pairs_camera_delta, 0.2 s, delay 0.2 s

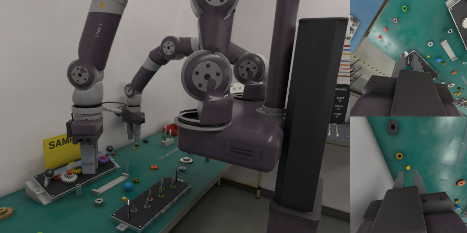R -193 98 1183, -3 97 24, 85 15 -50, 27. L -206 121 616, -4 97 24, -8 -24 97, 20. Base. Camera 450, 4 -97 -24

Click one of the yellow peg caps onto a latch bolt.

R: position x=+0 y=+4 z=+1 rotation rx=+0.1 ry=-0.3 rz=+0.2 | L: position x=+1 y=+0 z=+0 | base forward=+0 left=+0 turn_left=+0.0
